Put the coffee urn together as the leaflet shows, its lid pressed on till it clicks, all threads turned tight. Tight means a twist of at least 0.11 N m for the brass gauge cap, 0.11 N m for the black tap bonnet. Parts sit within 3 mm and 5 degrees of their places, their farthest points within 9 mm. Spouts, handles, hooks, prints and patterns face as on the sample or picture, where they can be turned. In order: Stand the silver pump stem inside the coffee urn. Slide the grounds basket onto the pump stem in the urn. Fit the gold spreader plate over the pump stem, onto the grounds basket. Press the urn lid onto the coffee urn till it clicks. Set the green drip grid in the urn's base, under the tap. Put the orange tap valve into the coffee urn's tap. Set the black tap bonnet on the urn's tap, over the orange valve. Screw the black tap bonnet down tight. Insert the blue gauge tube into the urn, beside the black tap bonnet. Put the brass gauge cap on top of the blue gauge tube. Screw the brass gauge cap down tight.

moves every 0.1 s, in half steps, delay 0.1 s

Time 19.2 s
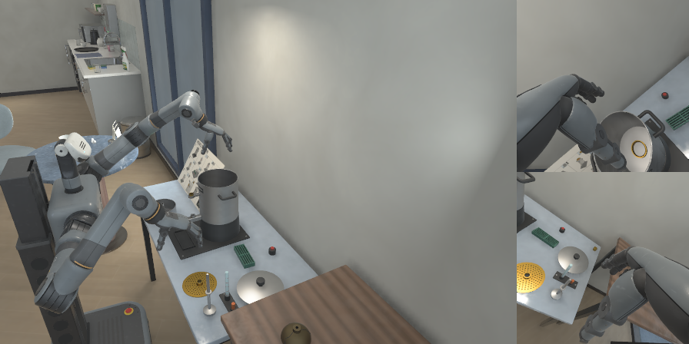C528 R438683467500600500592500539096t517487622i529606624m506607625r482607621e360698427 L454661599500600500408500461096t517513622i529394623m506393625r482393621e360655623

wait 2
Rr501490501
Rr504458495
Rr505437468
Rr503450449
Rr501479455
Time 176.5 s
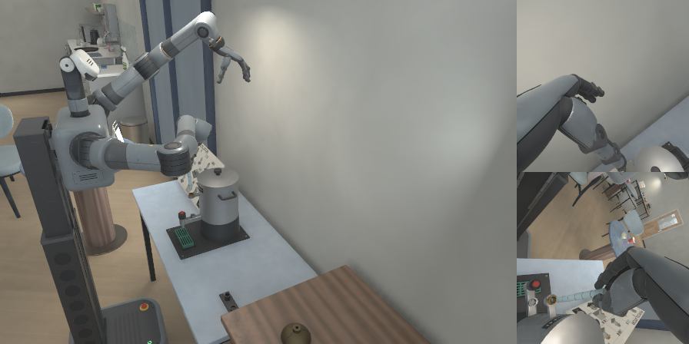C528 R423678596511594532405500532007t517534624i524557625m506556624r487541560e436621489 L473587607500600500408500461096t517513622i529394623m506393625r482393621e379580631

hold
hold
R501508502497500503500
R503516503494500507500
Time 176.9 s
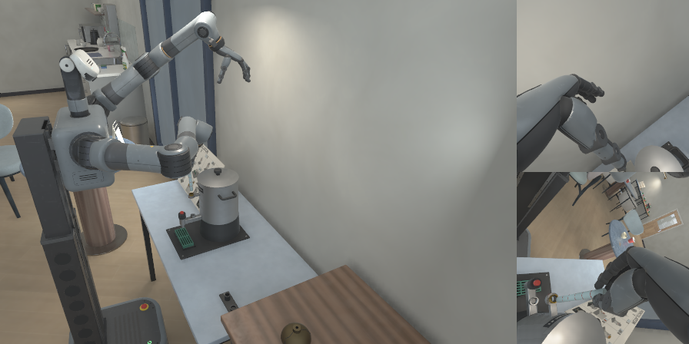C528 R423678596512594532405501532007t517534624i524557625m506556624r487541560e436621489 L473587607500600500408500461096t517513622i529394623m506393625r482393621e379580631

R503518503
R503516501
R499516498
R497520499
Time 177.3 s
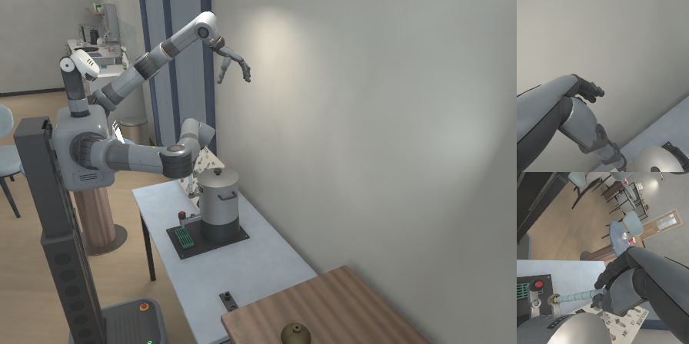C528 R423682597509595530405498532007t517534624i524557625m506556624r487541560e437624490 L473587607500600500408500461096t517513622i529394623m506393625r482393621e379580631

R497530499
R500540500
R500546500e501514506
R501548502
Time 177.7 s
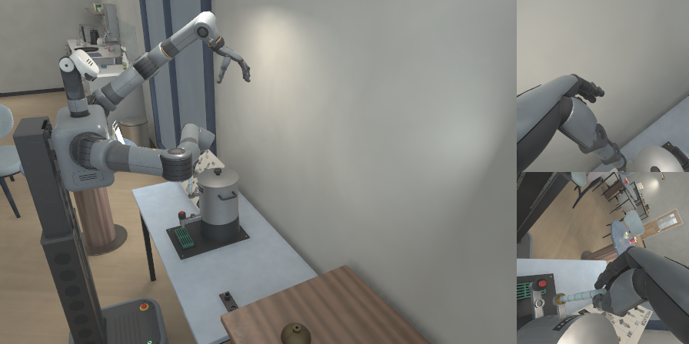C528 R423688596509595530405498532007t517534624i524557625m506556624r487541560e437627491 L472587607500600500408500461096t517513622i529394623m506393625r482393621e379580631

R500548500
R500546500
R500540500
R499534498
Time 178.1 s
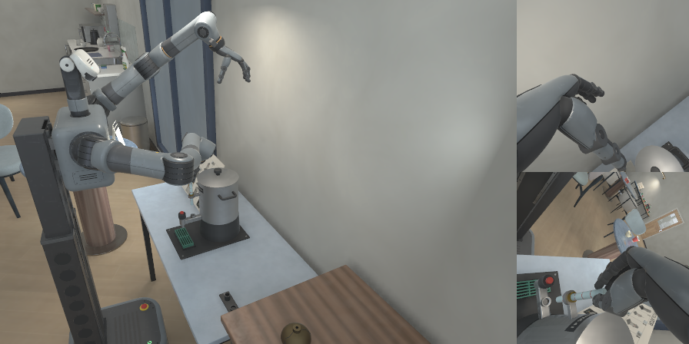C528 R423698597509595530405498532007t517534624i524557625m506556624r487541560e437631492 L473587607500600500408500461096t517513622i529394623m506393625r482393621e379580631

R500524500
R500516500
R498508501
hold
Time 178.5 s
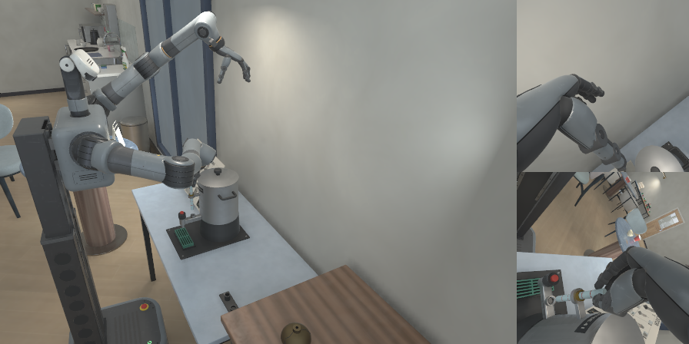C528 R423704597509595530405498532007t517534624i524557625m506556624r487541560e437634493 L473587607500600500408500461096t517513622i529394623m506393625r482393621e379580631

R500500500t502506499
hold
R499502498
R499510498
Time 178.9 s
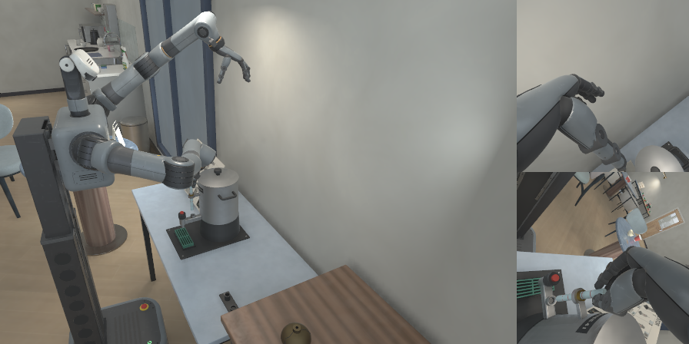C528 R423704597509595530405498532007t517533624i524557625m506556624r487541560e437634493 L473587607500600500408500461096t517513622i529394623m506393625r482393621e379580631

R499520498502502499500
R497524499e499506498
R497524499502500499500e500502500
R500520500e500508504
